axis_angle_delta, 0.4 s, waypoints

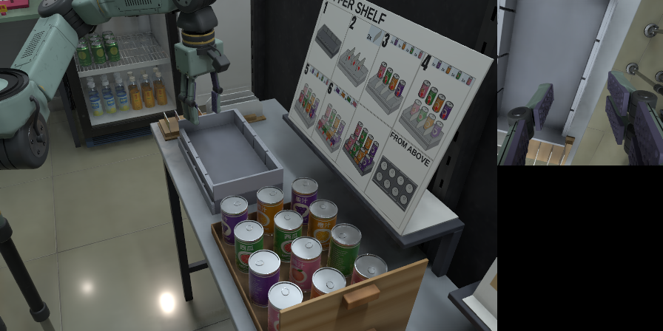R 600 42 194, -1 -1 -100, -95 -31 1, 53. Base. Camera 385 -776 655, 29 75 -59, 93 -37 -1

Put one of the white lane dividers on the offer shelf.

position: 7.0 9.7 -2.7; rotation: 0.02 -0.01 1.00 35.3; gripper: 3.2
base: 0.0 0.0 0.0
